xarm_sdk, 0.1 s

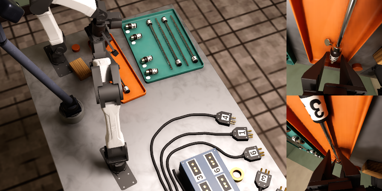R 250 97 846, 41 50 -76, -89 3 -46, 25. L 258 253 842, 3 33 -94, -100 2 -2, 42. Camera -216 -974 2376, 28 49 -83, 88 -48 1
right.set_servo_cartesian([249.8, 97.4, 845.5, -148.6, 27.1, -76.4])
right.set_gripper_position(282)
left.set_servo_cartesian([258.1, 252.7, 841.5, -178.9, 19.2, -90.9])
left.set_gripper_position(479)

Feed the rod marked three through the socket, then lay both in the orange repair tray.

right.set_servo_cartesian([245.7, 93.1, 850.6, -149.1, 26.4, -76.7])
left.set_servo_cartesian([256.9, 254.0, 851.2, -179.0, 19.3, -91.1])
